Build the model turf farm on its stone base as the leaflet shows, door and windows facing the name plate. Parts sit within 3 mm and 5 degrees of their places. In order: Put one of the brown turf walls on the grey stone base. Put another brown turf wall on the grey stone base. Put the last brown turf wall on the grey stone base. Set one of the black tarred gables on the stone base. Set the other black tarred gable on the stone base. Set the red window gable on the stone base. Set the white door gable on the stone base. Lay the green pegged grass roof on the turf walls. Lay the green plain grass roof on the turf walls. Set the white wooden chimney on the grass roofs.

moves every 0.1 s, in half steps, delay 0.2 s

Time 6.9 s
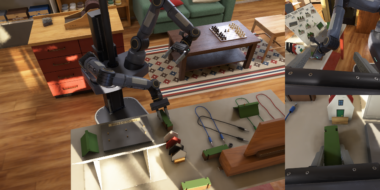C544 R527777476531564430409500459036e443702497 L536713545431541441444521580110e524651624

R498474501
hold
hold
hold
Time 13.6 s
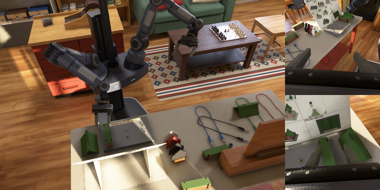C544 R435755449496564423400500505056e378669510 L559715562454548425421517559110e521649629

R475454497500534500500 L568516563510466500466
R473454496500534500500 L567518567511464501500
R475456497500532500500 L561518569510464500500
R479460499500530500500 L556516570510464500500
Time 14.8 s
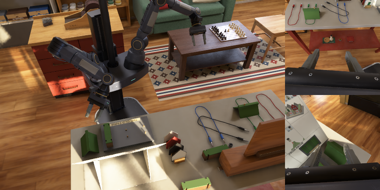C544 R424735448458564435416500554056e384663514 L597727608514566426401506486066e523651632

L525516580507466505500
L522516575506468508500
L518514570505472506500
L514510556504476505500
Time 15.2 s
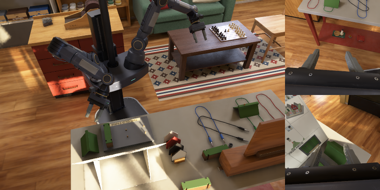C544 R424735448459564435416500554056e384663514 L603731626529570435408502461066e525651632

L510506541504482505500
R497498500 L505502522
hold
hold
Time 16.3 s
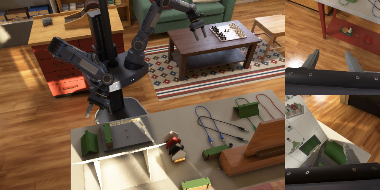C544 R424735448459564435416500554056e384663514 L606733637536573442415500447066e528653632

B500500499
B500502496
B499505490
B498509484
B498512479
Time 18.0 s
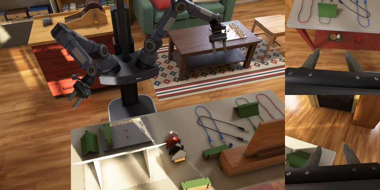C544 R389735480437564456443500582056e377663557 L630733585511573433401500483066e556653611

B496541421
B496540421
B495543416
B495543418
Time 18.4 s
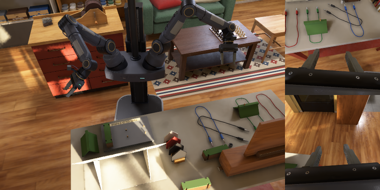C544 R376735504429564471463500593056e382663581 L634733552496573432400500506066e568653594

B496544417
B496544416
B496544415
B496543416
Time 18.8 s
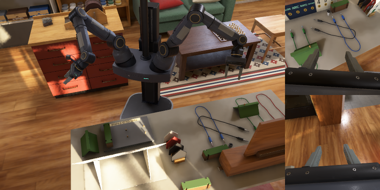C544 R367735534424564491488500599056e393663607 L630733515479573435405500531066e576653572

B496542419
B496543417
B496542419
B496541421
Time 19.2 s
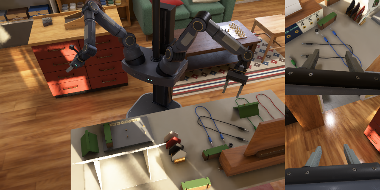C544 R367735565424564510513500599056e410663629 L615733480463573443416500554066e578653549

B496540424
B496538428
B496536430
B496534433
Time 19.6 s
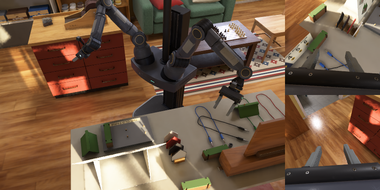C544 R374735593429564528537500593056e432663645 L595733451450573454432500573066e575653527

B496532438
B496530443
B496528446
B497526450
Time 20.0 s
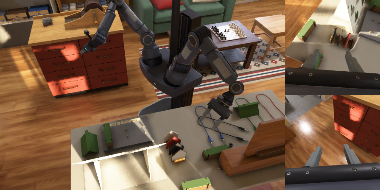C544 R385735616436564542555500583056e452663655 L572733431442573465448500585066e568653509

B497523457
B497520461
B498517467
B498514473
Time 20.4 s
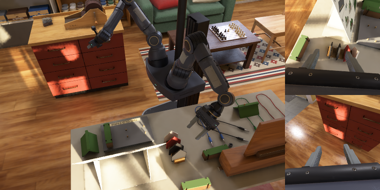C544 R396735630443564552567500574056e469663659 L553733419437573474462500592066e561653497

B498511478
B499508484
B500505490
hold
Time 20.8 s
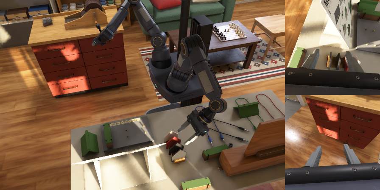C544 R404735638448564556573500568056e478663660 L541733414435573480470500595066e556653491

hold
hold
hold
hold
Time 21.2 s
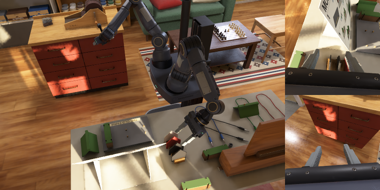C544 R405735640449564557575500567056e480663660 L538733413435573481472500596066e555653490

L515498490
L530500476500502500500
L537514460500504500500
L537530447500504500500
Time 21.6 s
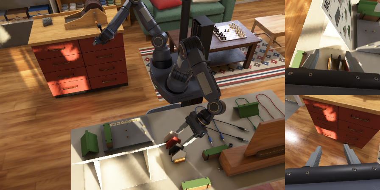C544 R405735640449564557575500567056e480663660 L540733411435573481472500596066e555654489

L541542436500506500500
L542548431498506501500
L542554428498504501500
L539554430498504501500
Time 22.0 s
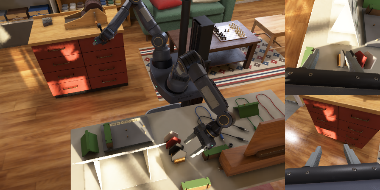C544 R405735640449564557575500567056e480663660 L549740399434574484476500597066e553664474

L536556433498504501500
L531558437498504501500
L521554447498504501500
L514550460
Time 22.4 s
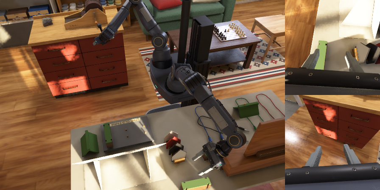C544 R405735639449564557575500567056e480663660 L557753384433573487480499598066e559685458

L506542475499500498500
L500532484
L498518494
L500504500498500501500
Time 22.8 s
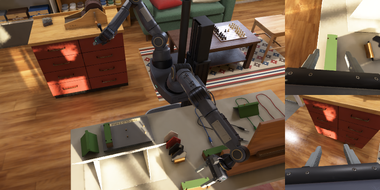C544 R405735639449564557575500567056e480663660 L559764376433573488482499598066e565702451

hold
L501498502
L498502501
L488514502
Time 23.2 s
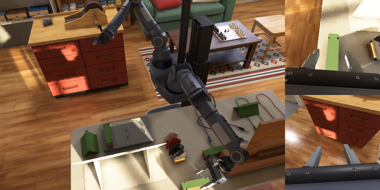C544 R405735640449564557575500567056e480663660 L559766375433573487482500598066e566704451

L478528502
L474540500
L476542499
L483534498
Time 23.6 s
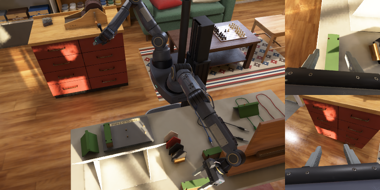C544 R405735639449564557575500567056e480663660 L556771375433573488482500598066e564705450

L487524500
L493512501
hold
hold
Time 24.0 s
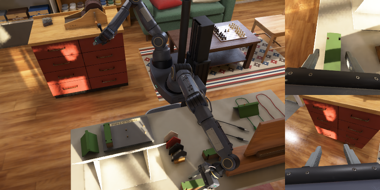C544 R405735639449564557575500567056e480663660 L552778374433573487482500598066e563709449

L501496502500498500460
L501496502500498500460
L501498502500500500460
hold
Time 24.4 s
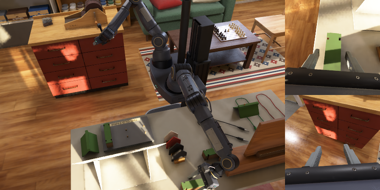C544 R405735640449564557575500567056e480663660 L552778374433573487481500598066e562709449

L503498503500500500460
L503496503500500500460
L501496502500500500490
L501496502500500500490
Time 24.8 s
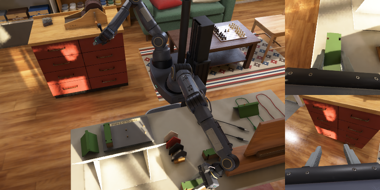C544 R405735639449564557575500567056e480663660 L552778374433573487481500598036e562709449

L501496502500500500490
L501484502
L500472503
L500462503
L503462503
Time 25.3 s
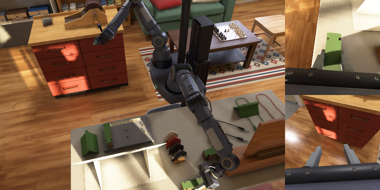C544 R405735639449564557575500567056e480663660 L552776374433573487481499598036e562708449

L503476503
hold
hold
L501476507e490486503
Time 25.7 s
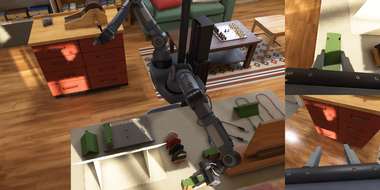C544 R405735640449564557575500567056e480663660 L552771374433573487481500598036e562704450

L497450512498498501500
L492432522498496501500
L489422532500496500500
L485416542500494500500
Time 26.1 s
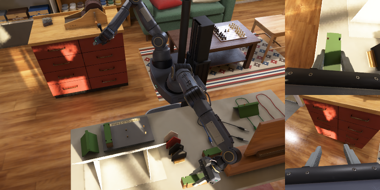C544 R405735639449564557575500567056e480663660 L551764375433573486480500598036e560700451

L483414555500492500500
L477426570500490500500
L471442582502488499500
L469460592502486499500
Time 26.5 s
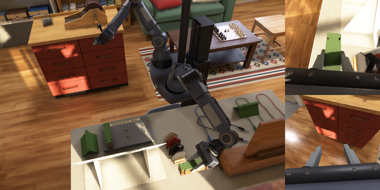C544 R405735640449564557575500566056e480663660 L547746385434573482474500597036e554681460

L466472599500484500500
L465484600500484500500
L465490600503486500500
L465494600503486500500
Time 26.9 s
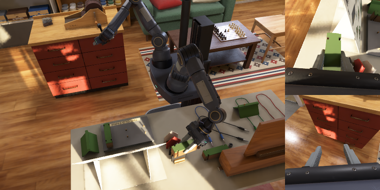C544 R405735640449564557575500566056e480663660 L540739405437573474463501593036e552659481

L466498599500484500500
L466502599500484500500
L465504600502484499500
L465506597502486499500
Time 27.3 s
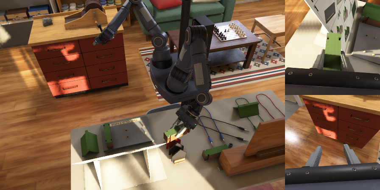C544 R405735640449564557575500566056e480663660 L531738427440573467452501588036e563647504

L467510596500486500500
L469516592501484502500
L471520585501486502500
L477522570500488500500
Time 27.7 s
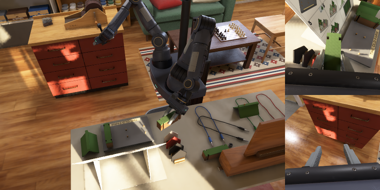C544 R405735640449564557575500566056e480663660 L523741448445573460442501581036e577645524

L483522555500492500500
L491514533
hold
hold
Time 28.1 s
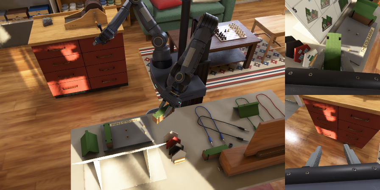C544 R405735640449564557575500567056e480663660 L518745463448573456435500576036e583647532

hold
hold
hold
L502500499500498500500
hold
